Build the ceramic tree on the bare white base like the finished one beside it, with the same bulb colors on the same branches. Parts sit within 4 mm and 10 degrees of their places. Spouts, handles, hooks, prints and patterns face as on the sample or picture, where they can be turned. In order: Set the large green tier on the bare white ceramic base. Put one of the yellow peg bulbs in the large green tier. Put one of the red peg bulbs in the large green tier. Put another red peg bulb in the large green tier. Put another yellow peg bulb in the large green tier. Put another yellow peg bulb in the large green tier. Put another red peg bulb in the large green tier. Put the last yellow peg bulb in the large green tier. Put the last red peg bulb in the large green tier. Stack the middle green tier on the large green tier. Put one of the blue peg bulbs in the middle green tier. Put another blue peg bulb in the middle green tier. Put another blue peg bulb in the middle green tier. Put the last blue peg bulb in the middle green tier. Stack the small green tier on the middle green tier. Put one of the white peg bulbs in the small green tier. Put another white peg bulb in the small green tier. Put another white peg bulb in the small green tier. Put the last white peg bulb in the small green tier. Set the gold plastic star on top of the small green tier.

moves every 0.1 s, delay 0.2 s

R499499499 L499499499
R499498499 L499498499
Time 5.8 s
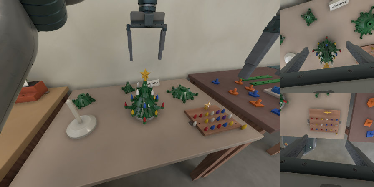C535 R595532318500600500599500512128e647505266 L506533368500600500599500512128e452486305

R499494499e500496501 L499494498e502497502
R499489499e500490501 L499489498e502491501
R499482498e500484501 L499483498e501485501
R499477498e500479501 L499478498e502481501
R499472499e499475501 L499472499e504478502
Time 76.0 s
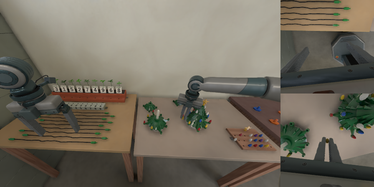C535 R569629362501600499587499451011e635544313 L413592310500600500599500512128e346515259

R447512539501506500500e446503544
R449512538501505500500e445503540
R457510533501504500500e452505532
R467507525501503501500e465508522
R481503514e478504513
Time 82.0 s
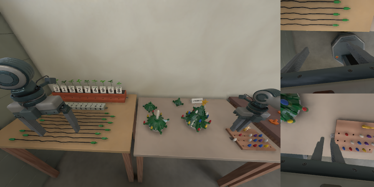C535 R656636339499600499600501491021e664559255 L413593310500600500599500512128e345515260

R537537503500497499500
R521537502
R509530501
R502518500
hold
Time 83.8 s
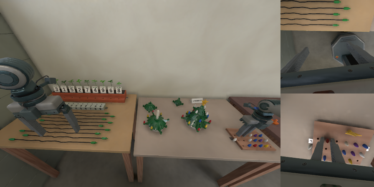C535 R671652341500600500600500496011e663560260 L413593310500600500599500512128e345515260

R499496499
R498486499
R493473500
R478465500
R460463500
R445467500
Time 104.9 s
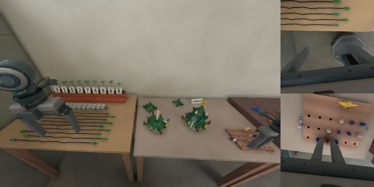C535 R679654323500600500600500496012e665562243 L413594310500600500599500512128e345516260

R499496499
R499485499
R496472500
R484459502500497500500
R470454505500494500500
R454456508500489500500
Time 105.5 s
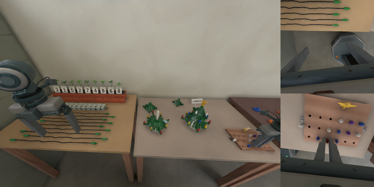C535 R678648323500600500600500496012e665562241 L413594310500600500599500512128e345516260

R445463509500486500500e500500506
R439471510500482500500e500499511
R436476511500480501500e499500518
R435480511499478501500
R436483512499477501500
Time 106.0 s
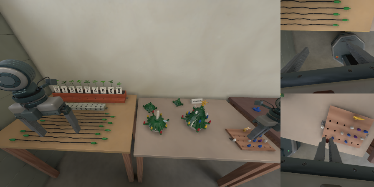C535 R658632327501600501599499515012e665561243 L413594310500600500599500512128e345516260

R439486512499476501500
R442488513500476501500
R444489514500476501500
R445491515500476501500
R446493516500477500500
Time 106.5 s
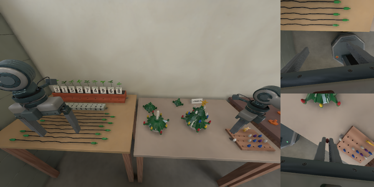C535 R632626333500600500588500547012e664558255 L413594310500600500599500512128e345516260

R447495517500477500500
R448496518500477501500
R449497519500476501500
R449498520500476501500
R449500522500476500500e480490549
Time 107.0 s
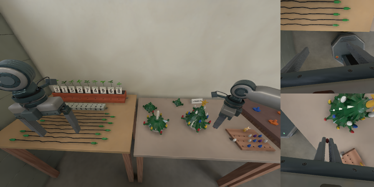C535 R610624340500600500567500574012e659555274 L413594310500600500599500512128e345516260

R449502524500476500500e476490552
R448503526501476500500e472491553
R446505528500476501500e468493554
R444507530501477501500
R443510532500478501500
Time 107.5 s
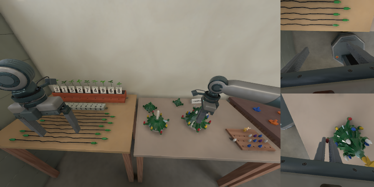C535 R588625350501600500536500593012e649551296 L413594310500600500599500512128e345516260

R443512533501479500500
R443516533501481500500
R446519531501483500500
R457522524501488501500e461508536
R471522516501492501500
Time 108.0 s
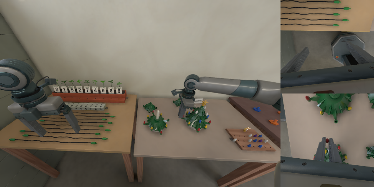C535 R564630364501600499505500600012e631552318 L413594310500600500599500512128e346516259

R486515508
hold
hold
hold
hold
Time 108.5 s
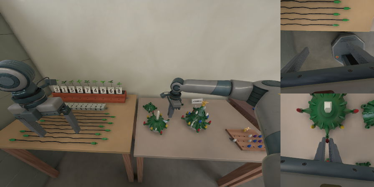C535 R554637370500600500496500600012e624554324 L413594309500600500599500512128e345516259

hold
hold
R501500499
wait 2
R501506499 Le501504500
R501513499
R501518499
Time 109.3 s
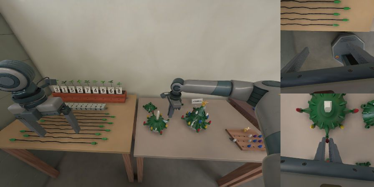C535 R555637370500600500496500600012e625555324 L413594310500600500599500512128e346517259

R501517500
R501514499
R500511498
R500507499
hold
